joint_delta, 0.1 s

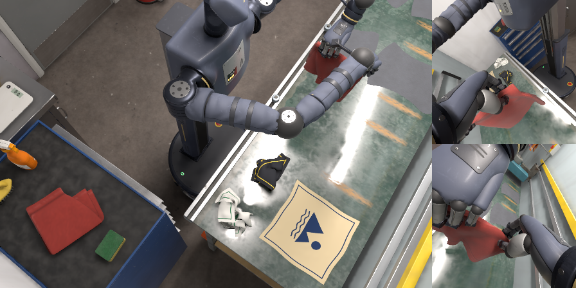R joints 95 -12 -86 65 95 -58 -3, 478 266 408, 0 -1 -100, 17 98 -1, 2, tips 19 43 122, 21 61 126, 4 59 125, -12 53 122, -27 54 109. L joints 59 84 -46 121 127 -85 -61, 343 290 408, 0 0 -100, 18 98 0, 1, tips 15 -44 121, 22 -60 126, 3 -59 125, -13 -55 122, -28 -54 109. Torso joints 849. Base. Camera 490 -644 1581, -22 31 -92, 84 55 -2

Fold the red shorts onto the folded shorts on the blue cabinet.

R500502499502498501501498t502534479i499474489m501487494r500499500l500500500 L501500500502499500503499t506467480i497527488m501513494r500503499l500500500 B498500494
